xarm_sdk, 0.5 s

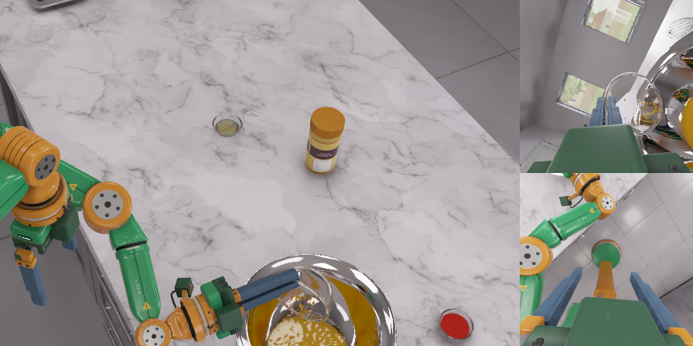R 278 25 348, 0 0 -100, 0 -100 0, 80. L 574 194 212, 75 65 7, 36 -31 -88, 4. Camera 627 -453 1227, -12 63 -77, 96 27 7
right.set_servo_cartesian([278.3, 24.7, 347.8, -179.9, 0.1, 0.0])
right.set_gripper_position(850)
left.set_servo_cartesian([574.4, 194.3, 211.5, -85.1, -27.6, -51.3])
left.set_gripper_position(45)

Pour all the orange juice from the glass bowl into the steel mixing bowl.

right.set_servo_cartesian([278.2, 24.7, 347.9, -179.9, 0.0, 0.0])
left.set_servo_cartesian([574.3, 194.3, 211.9, -85.0, -27.7, -51.4])
left.set_gripper_position(0)
